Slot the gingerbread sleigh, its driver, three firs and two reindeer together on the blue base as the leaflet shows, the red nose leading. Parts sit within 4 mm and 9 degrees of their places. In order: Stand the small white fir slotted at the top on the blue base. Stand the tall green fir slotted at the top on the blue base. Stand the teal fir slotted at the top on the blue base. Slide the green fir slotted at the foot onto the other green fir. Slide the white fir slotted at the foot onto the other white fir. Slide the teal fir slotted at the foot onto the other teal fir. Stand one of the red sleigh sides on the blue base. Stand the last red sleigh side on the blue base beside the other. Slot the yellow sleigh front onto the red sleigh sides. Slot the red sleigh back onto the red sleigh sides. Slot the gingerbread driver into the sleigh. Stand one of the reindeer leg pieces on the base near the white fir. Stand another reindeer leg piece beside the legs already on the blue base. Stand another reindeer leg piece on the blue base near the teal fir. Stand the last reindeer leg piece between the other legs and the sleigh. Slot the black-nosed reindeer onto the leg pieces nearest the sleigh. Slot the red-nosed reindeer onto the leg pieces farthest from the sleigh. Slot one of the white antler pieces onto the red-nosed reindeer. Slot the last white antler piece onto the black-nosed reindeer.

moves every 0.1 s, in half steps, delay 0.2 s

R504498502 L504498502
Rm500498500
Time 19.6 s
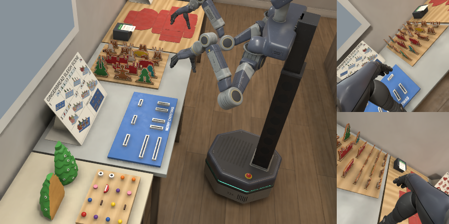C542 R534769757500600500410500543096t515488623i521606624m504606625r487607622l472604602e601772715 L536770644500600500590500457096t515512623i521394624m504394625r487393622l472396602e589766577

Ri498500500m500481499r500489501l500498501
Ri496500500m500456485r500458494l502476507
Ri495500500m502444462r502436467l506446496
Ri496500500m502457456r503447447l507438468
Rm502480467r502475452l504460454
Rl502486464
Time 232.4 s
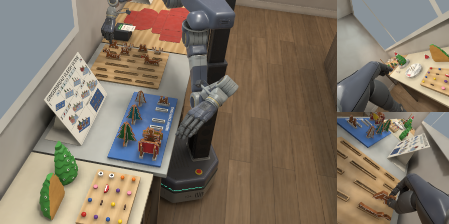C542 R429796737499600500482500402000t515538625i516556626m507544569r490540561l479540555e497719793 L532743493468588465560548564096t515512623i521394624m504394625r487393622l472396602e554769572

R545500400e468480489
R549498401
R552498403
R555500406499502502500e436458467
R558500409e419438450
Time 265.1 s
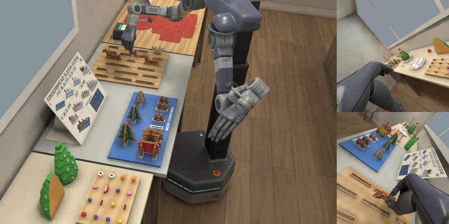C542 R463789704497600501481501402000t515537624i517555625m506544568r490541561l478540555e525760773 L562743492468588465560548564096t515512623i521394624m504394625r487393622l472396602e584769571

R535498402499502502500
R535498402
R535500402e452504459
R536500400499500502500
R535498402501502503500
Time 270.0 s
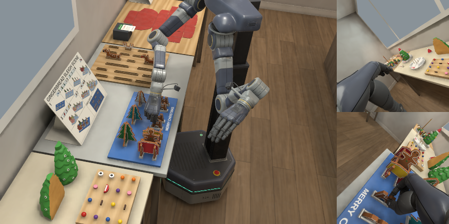C542 R501818588501600505484505401000t515537624i516556625m506544568r490541561l478540555e500758690 L562743492468588465560548564096t515512623i521394624m504394625r487393622l472396602e584769572

hold
Rt500503499
Rt500501500i500499500
Rt500499500i500501500
Rt500498500i500502500
Rt500496500i500503500
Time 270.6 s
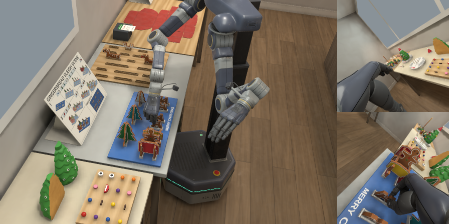C542 R501818588501600505484505401000t515536625i516557626m506544568r490541561l478540555e500758690 L562743492468588465560548564096t515512623i521394624m504394625r487393622l472396602e584769572

Rt500495500i499505500
Rt500494500i499507500m500500502r500500502l500500502
Rm500499503r500499503l501499503
Rm500500505
Rm500499503r500499503l501499503
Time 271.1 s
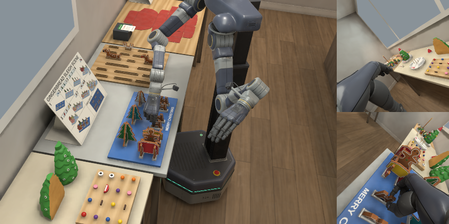C542 R501818588501600505484505401008t515530624i515563625m506543570r490541563l478540557e500758690 L562743491468588465560548564096t515512623i521394624m504394625r487393622l472396602e584769572

R501496503m500500502l500500502
R500482504m500500502
R499462508r500500501
R492442525m500501501e476488523
R482428544e468488541
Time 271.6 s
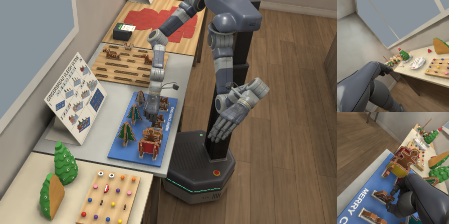C542 R501815589501600505484505401010t515529624i515565625m507543574r490540566l479539560e499758691 L562743491468588465560548564096t515512623i521394624m504394625r487393622l472396602e584769572

R471434570498500499500e470498563
R465446587e477508579
R460462598500500500500e484512586
R459474602e492514589
R458484604500500500500e502516591
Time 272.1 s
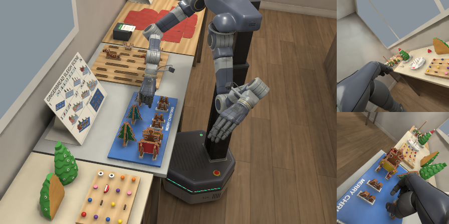C542 R492799608501600504484504401010t515529624i515565625m507544574r490540566l479539560e492758709 L562743492468588465560548564096t515512623i521394624m504394625r487393622l472396602e584769572

R456490603e511514591
R455494605
R457496606
R457500606
R455500605500500500500e531506577
